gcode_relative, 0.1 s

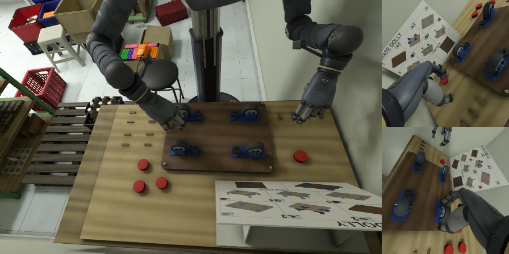R 436 -288 1003, 0 -1 -100, 64 77 -1, 54, tips 15 13 124, 24 82 126, 6 82 125, -10 40 66, -21 39 60. L 526 129 993, 0 0 -100, -73 69 0, 46, tips 16 -16 124, 24 -77 126, 6 -78 126, -10 -40 66, -21 -39 60. Camera 801 -253 1548, -51 4 -86, 25 96 -11

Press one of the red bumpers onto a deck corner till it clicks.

T1 G91 G1 X18.0 Y-11.0 Z-2.0 A0.1 B0.1 C-4.0 S56.4
T2 G91 G1 X0.0 Y0.0 Z0.0 A0.0 B0.0 C0.0 S46.5
